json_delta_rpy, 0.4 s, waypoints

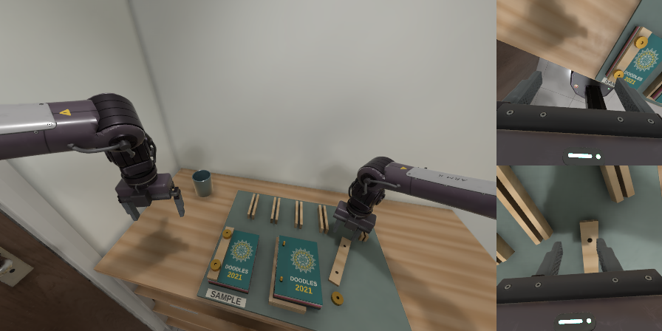R 477 -395 78, 0 0 -100, -67 -74 0, 51. L 482 198 263, 0 0 -100, 0 -100 0, 110. Base. Camera 144 -10 661, 80 -9 -60, -11 -99 0

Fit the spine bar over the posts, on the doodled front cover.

{"right": {"position": {"x": -61.7, "y": 30.2, "z": 0.3}, "rotation": {"roll": 0.1, "pitch": -0.2, "yaw": 0.5}, "grip": 0.47}, "left": {"position": {"x": -0.6, "y": 0.0, "z": 0.3}, "rotation": {"roll": 0.0, "pitch": -0.1, "yaw": 0.0}}, "base": {"forward": -0.2, "left": -0.1, "turn_left": 0.0}}
